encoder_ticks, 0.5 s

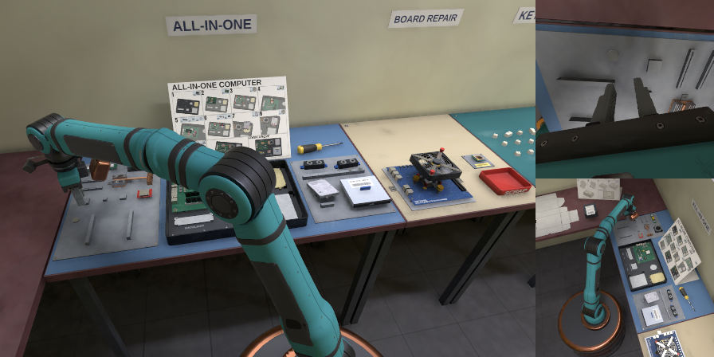R joints -59 21 80 0 79 125, 469 690 70, 0 0 -100, 91 41 0, 28. Camera -293 213 786, 75 -8 -65, -7 -100 3
1373,2282,2961,2048,2947,3471,28

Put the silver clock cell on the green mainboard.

1363,2291,2988,2048,2912,3668,28
